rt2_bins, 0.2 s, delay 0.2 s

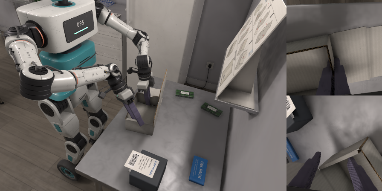R 524 -144 85, 56 -6 -83, -67 55 -50, 62. L 490 66 17, 18 3 -98, -13 99 1, 3. Base. Camera 770 -697 741, -29 71 -64, 91 42 5

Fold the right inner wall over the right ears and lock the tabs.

0 131 130 125 105 131 155 134 128 130 127 132 128 127 255 128 128 128
